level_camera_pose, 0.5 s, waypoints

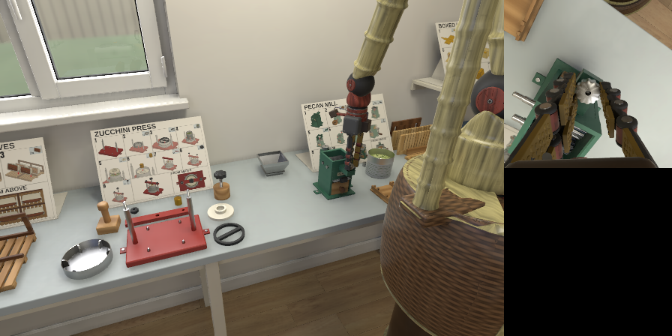R 328 526 978, 0 100 0, -61 0 -79, 27. Base. Camera 690, -2 48 88, 100 4 0
R582632494500600500439500421027 B500500500

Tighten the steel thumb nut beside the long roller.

R581631495500600501423500436039
